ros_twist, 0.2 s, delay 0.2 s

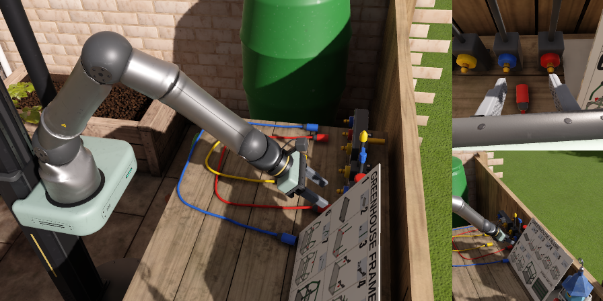R 711 48 947, 76 8 -65, 10 -100 0, 58. Base. Camera 736 -715 1754, -24 71 -66, 96 26 -8

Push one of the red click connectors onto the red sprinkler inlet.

twist: {linear: {x: -0.006, y: 0.046, z: -0.120}, angular: {x: 0.00, y: 0.00, z: 0.00}}
gripper: {position: 0.040}
cmd_vel: {linear: {x: 0.000, y: 0.000}, angular: {z: 0.00}}
